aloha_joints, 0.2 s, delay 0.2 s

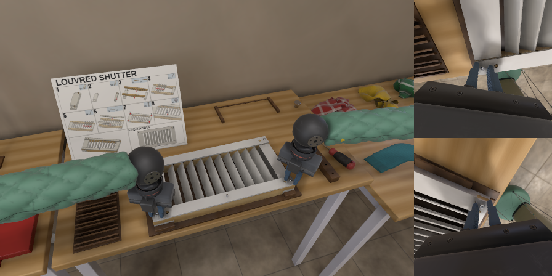R joints 95 59 -98 135 -91 86 129, 546 -215 61, 0 0 -100, -80 -60 0, 20. L joints 113 56 -118 134 93 -75 -129, 550 215 61, 0 0 -100, -40 -92 0, 19. Torso joints 598. Base. Camera 139 194 736, 68 -21 -70, -29 -96 1
[1.966, 0.978, -2.053, 2.347, 1.616, -1.311, -2.244, 0.18, 1.663, 1.031, -1.709, 2.355, -1.586, 1.495, 2.247, 0.18, 0.598, 0.000, 0.000, 0.000]

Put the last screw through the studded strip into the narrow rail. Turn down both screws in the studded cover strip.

[1.973, 0.975, -2.066, 2.346, 1.617, -1.303, -1.341, 0.18, 1.665, 1.030, -1.716, 2.354, -1.587, 1.490, 1.351, 0.18, 0.597, 0.000, 0.000, 0.000]
